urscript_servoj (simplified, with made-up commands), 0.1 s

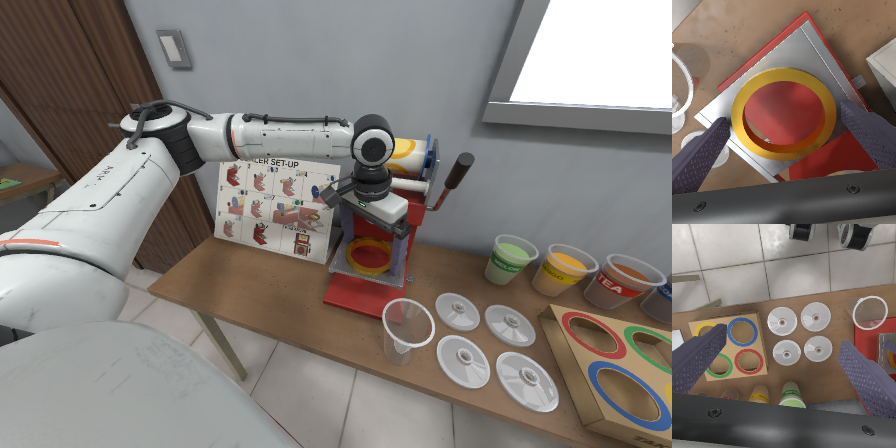R joints 155 26 -125 81 -36 102 -138, 404 -174 436, 0 0 -100, 0 100 0, 128. L joints 104 44 -99 102 95 -84 44, 492 193 161, 13 -2 -99, 24 97 1, 128. Torso joints 298. Base. Head 34 37. Camera 142 49 521, 66 45 -60, 56 -83 0
right: servoj([2.7037, 0.4490, -2.1841, 1.4113, -0.6255, 1.7775, -2.4027])
right: rq_move(0)
left: servoj([1.8220, 0.7669, -1.7220, 1.7872, 1.6518, -1.4641, 0.7695])
left: rq_move(1)
set_torso([0.298])
set_base([0.000, 0.000, 0.0000])
set_head([0.5990, 0.6480])

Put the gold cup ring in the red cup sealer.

left: servoj([1.8216, 0.7669, -1.7223, 1.7879, 1.6509, -1.4633, 0.7700])
left: rq_move(0)
set_base([0.000, 0.000, -0.0003])
